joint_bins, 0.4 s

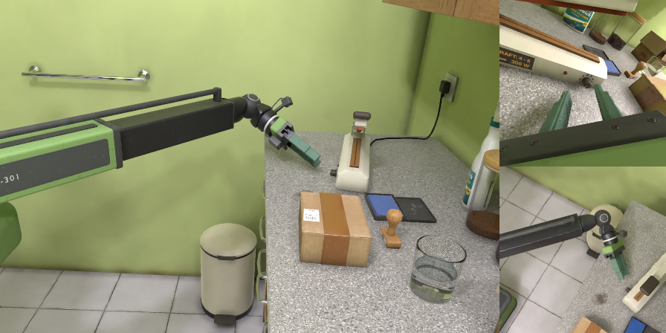R joints -48 335 -66 -84 43, 813 498 485, 74 -53 -41, -18 -74 64, 41. Torso joints 562. Camera 639 -584 940, -1 91 -41, 100 2 4

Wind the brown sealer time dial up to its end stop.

134 133 135 126 125 62 128
